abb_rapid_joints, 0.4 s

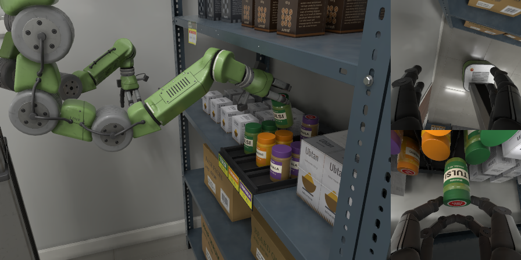R joints 13 -17 70 68 34 -70 -84, 682 -279 208, 89 2 -45, -2 100 0, 44, tips 19 -28 146, 18 33 146, -18 4 139, -18 -5 139. L joints 24 -31 83 60 59 -147 125, 414 347 38, 0 0 -100, 0 -100 0, 126, tips 18 74 147, 18 -74 147, -18 -74 147, -18 74 147. Torso joints 746. Base. Camera 8 -985 496, 44 81 -39, 87 -49 -4
T_ROB_R: MoveAbsJ [12.9,-17.1,70.1,68.3,33.8,-70.3,-84.4], vmax, fine, tool0;
T_ROB_R: g_MoveTo 44.1;
T_ROB_R: Set_thumb [18.9,-27.6,146.1];
T_ROB_R: Set_index [18.4,32.5,146.3];
T_ROB_R: Set_middle [-18.4,4.3,139.2];
T_ROB_R: Set_ring [-18.4,-5.4,139.4];
T_ROB_L: MoveAbsJ [24.1,-30.8,82.9,60.0,59.1,-146.7,124.9], vmax, fine, tool0;
T_ROB_L: g_MoveTo 126.1;
T_ROB_L: Set_thumb [18.4,74.0,146.6];
T_ROB_L: Set_index [18.4,-74.1,146.5];
T_ROB_L: Set_middle [-18.4,-74.1,146.5];
T_ROB_L: Set_ring [-18.4,74.1,146.5];
Set_torso [745.6];
Set_base [0.0,0.0,0.0];

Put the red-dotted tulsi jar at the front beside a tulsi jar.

T_ROB_R: MoveAbsJ [3.9,-30.7,85.1,74.1,24.0,-95.3,-56.0], vmax, fine, tool0;
T_ROB_R: g_MoveTo 29.6;
T_ROB_R: Set_thumb [18.7,9.5,128.2];
T_ROB_R: Set_index [18.4,-22.5,117.3];
T_ROB_R: Set_middle [-18.4,-20.2,123.3];
T_ROB_R: Set_ring [-18.4,19.5,123.6];
T_ROB_L: MoveAbsJ [24.1,-30.7,82.7,60.0,59.0,-146.6,124.9], vmax, fine, tool0;
Set_base [0.1,0.0,0.0];
